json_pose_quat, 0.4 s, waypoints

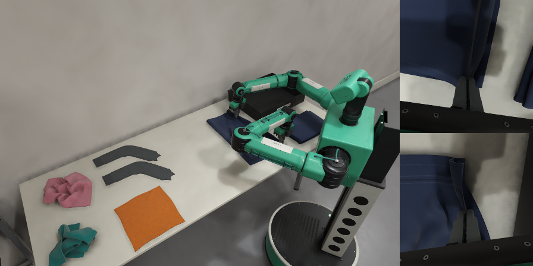R 673 -260 895, 0 0 -100, -38 -92 0, 3. L 338 -112 904, 0 0 -100, -54 -84 0, 2. Base. Camera 194 1183 2039, 36 -67 -65, -90 -44 -3
{"right": {"position": [0.673, -0.260, 0.895], "rotation": [0.002, -0.981, 0.195, 0.002], "gripper": 0.003}, "left": {"position": [0.338, -0.112, 0.904], "rotation": [0.000, -0.959, 0.284, -0.002], "gripper": 0.002}, "base": [0.000, 0.000, 0.000]}

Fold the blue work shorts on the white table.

{"right": {"position": [0.678, -0.251, 0.936], "gripper": 0.006}, "left": {"position": [0.345, -0.100, 0.963], "rotation": [0.001, -0.959, 0.284, -0.001], "gripper": 0.005}}
